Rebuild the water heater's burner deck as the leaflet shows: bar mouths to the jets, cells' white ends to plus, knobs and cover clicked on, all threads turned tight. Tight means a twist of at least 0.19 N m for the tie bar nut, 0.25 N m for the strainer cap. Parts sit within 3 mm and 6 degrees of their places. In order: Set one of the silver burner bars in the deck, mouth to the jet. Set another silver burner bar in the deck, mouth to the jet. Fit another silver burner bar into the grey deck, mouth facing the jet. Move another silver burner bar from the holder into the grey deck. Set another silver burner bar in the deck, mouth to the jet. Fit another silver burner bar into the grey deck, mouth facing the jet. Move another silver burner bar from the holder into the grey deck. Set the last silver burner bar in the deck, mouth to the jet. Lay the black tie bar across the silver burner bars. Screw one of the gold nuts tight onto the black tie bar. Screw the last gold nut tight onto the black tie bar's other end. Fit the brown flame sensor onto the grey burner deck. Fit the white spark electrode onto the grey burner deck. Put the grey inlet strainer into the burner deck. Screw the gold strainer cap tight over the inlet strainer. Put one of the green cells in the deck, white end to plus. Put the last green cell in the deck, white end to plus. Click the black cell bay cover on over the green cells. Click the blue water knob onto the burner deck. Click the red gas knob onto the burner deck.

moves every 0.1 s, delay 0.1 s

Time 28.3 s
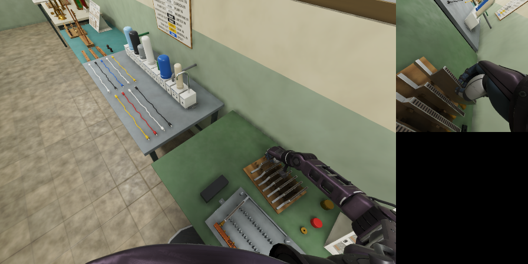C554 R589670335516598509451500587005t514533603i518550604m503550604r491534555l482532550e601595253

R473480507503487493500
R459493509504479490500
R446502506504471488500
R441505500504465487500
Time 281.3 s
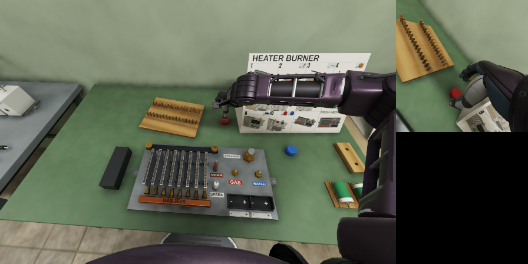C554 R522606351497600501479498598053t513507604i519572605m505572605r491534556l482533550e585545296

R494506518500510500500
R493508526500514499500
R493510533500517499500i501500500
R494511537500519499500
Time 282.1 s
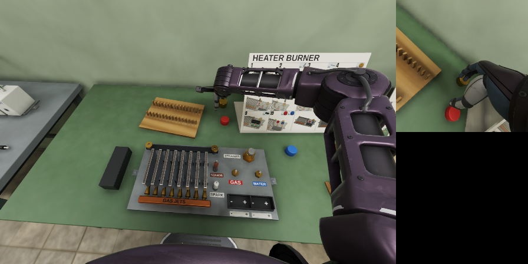C554 R520613373499600500520500598053t513507604i520572606m505572605r491534556l482533550e565551307

R519511530500520499500
R520510526501517499500
R517510520501513499500
R512510515501510499500
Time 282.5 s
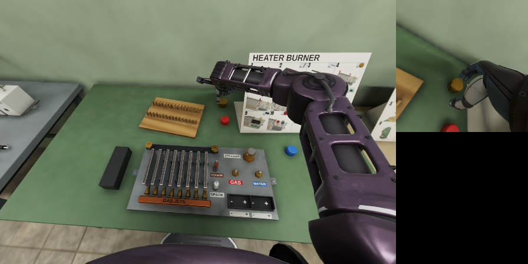C554 R527617384499600500543501590053t513507604i520572606m505572605r491534556l482533550e556556309

R506510508
R502508503
R500505500
hold
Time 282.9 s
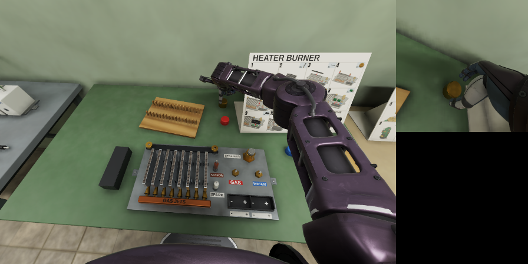C554 R530621387500600500549500587053t513507604i520572606m505572605r491534556l482533550e552559309

R499500499
hold
R499499499500501500500
hold
R499499499
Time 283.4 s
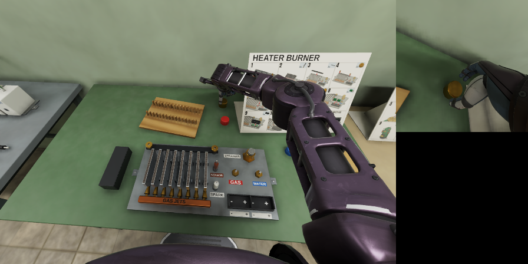C554 R530621387500600500549500587053t513507604i520572606m505572605r491534556l482533550e552559309

R499501499
R499505499
R499510499
R499514499
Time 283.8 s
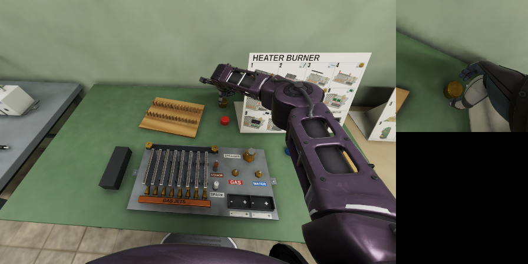C554 R530623387500600500549500587053t513507604i520572606m505572605r491534556l482533550e552561309

R500514499500501500500
R500510499
R499506499
hold
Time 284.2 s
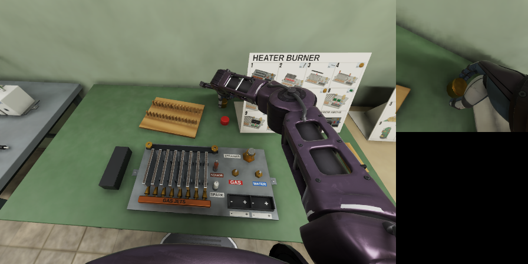C554 R530627387500600500550500587053t513507604i520572606m505572605r491534556l482533550e550564309

hold
hold
Rt501507500i497494500m498495500
Rt501511500i498496500m498497501
Rt501513500i500493500m498493499
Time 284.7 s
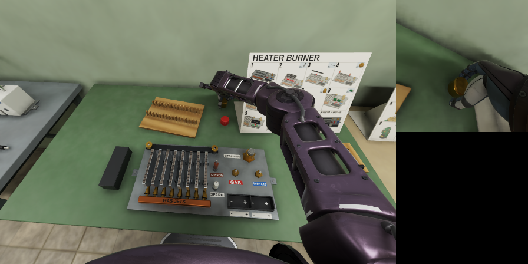C554 R530628387500600500550500587048t513510604i519570606m504570606r491534556l482533550e550564309

Rt501513500i501493500m499493499
Rt501513499
Rt500513498i501493499m500494498
Rt499513498i501493499m500494498
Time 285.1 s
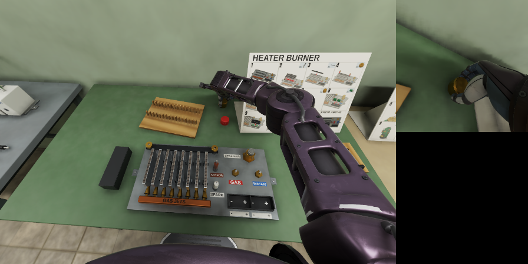C554 R530628387500600500550500587036t514518605i520567606m503565605r491534556l482533550e550564309

Rt498513498
hold
Rt499513498
Rt500513498i499495500m501494499
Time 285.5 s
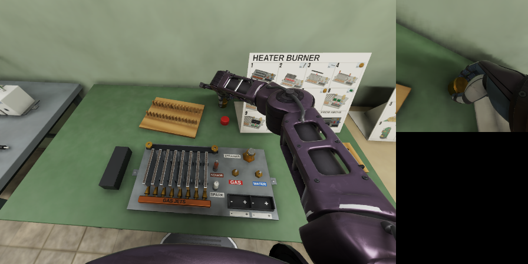C554 R530628387500600500550500587035t512518605i521566606m502565605r491534556l482533550e550564309

hold
hold
R500493499
R500485499
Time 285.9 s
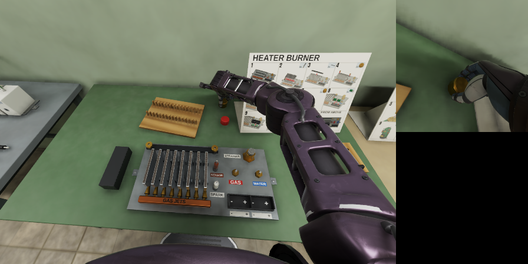C554 R530628387500600500550500587035t512519606i521567606m503566605r491534556l482533550e550564309

R499471499
R498461498e509475501
R497457495500497500500e513470500
R494464489500493500500
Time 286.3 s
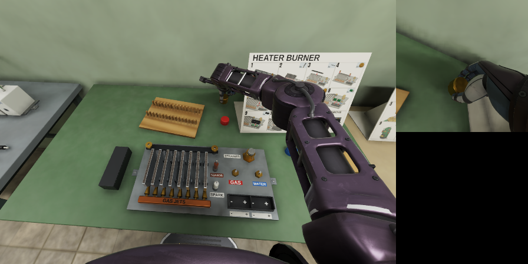C554 R530617387500600500550500587035t512519606i521567606m503566605r491534556l482533550e554555309

R489477480500485500500
R484489470500478500500
R480496462500471500500
R477498456499468500500
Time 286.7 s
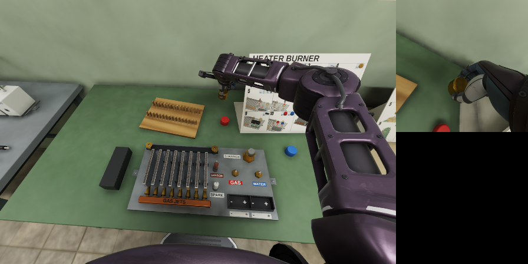C554 R526610379500600501530499595035t512519606i521567606m503566605r491534556l482533550e566550306

R476498454499466500500e531493487
R477499454499465500500e526493488
R482499455499465500500e527494486
R486499456499465500500e525495486
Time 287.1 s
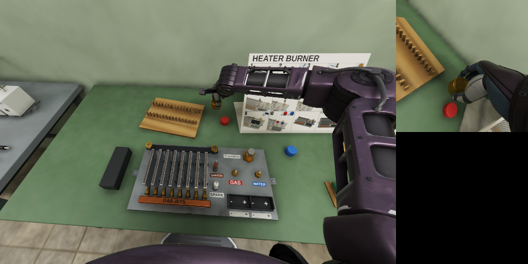C554 R517609362501600500486500599035t512519606i521567606m503566605r491534556l482533550e576547302

R493499458500465500500e526494484
R498499459500465500500
R506499461499465500500
R512499463499466500500
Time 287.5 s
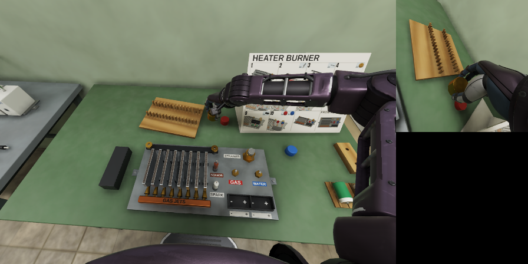C554 R515609346501600501444500583035t512519606i521567606m503566605r491534556l482533550e586545295

R519499466499466501500
R524499467499465501500
R531499469499465500500
R536498470500465500500
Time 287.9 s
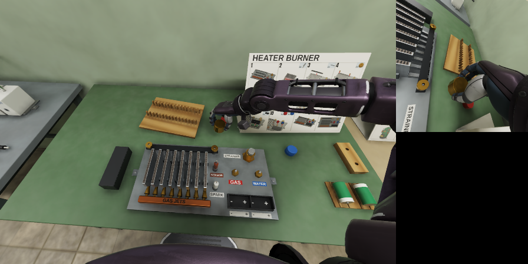C554 R523608334501600500414500550035t512519606i521567606m503566605r491534556l482533550e597544286

R539498471500466500500
R540499471499466500500
R537499474499469500500
R533500477499472500500
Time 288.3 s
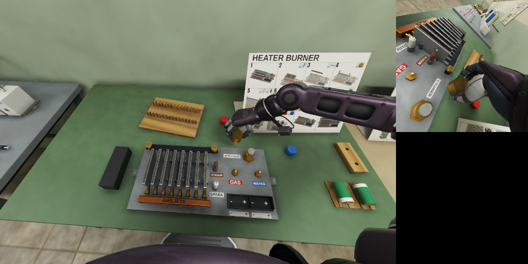C554 R538608323501600501400501509035t512519606i521567606m503566605r491534556l482533550e605549275

R525502483499478500500e507502488
R518506488499484500500
R509508493
R504509497
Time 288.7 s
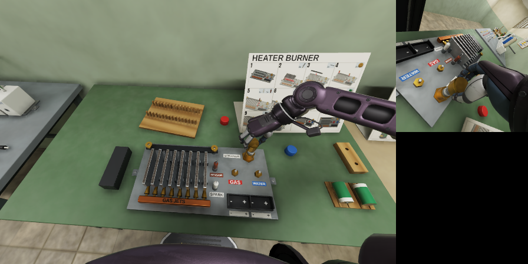C554 R547609317500600500402500482035t512519606i521567606m503566605r491534556l482533550e607551272

R500506499
hold
hold
hold
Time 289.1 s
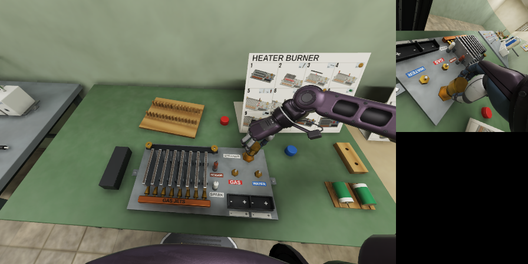C554 R548612316500600500402500481035t512519606i521567606m503566605r491534556l482533550e607552272

R499500499
R499503500500499499500
R499505500
R499506500
R499506499499500499500
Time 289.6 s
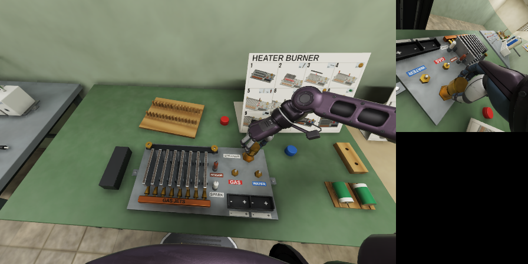C554 R548613316501600500402501480035t512519606i521567606m503566605r491534556l482533550e607552273

R499506499
R499505499
R499504500
R499503500
